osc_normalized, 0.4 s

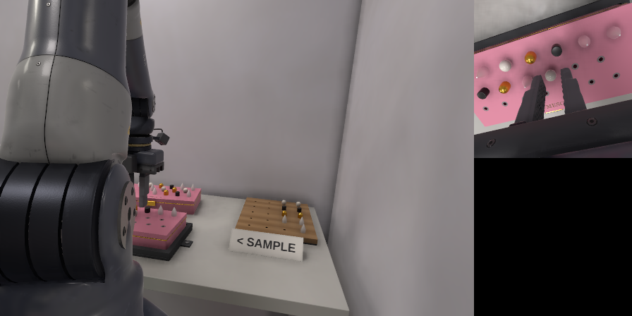R 316 239 946, 1 1 -100, 40 -92 -1, 22. Base. Camera -51 -260 1174, 83 52 -19, 54 -84 6

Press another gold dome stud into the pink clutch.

[0.375, -0.290, 0.093, -0.009, -0.002, 0.000, 0.60, 0.000, 0.000, 0.000]
